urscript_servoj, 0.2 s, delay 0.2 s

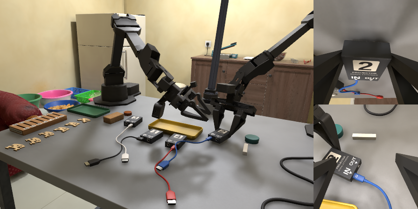R joints 51 32 85 65 39 89, 339 66 878, -9 80 -59, 99 13 3, 66. L joints 73 13 121 -49 36 93, 264 112 805, 51 -16 -84, 31 95 1, 44. Camera 1028 235 1122, -86 -42 -29, -44 90 1
servoj([0.8970, 0.5524, 1.4842, 1.1349, 0.6805, 1.5462]) # right
rq_move(0) # right
servoj([1.2746, 0.2299, 2.1157, -0.8501, 0.6348, 1.6159]) # left
rq_move(84) # left

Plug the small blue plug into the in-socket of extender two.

servoj([1.2779, 0.2523, 2.1157, -0.8871, 0.6298, 1.6635]) # left
rq_move(102) # left
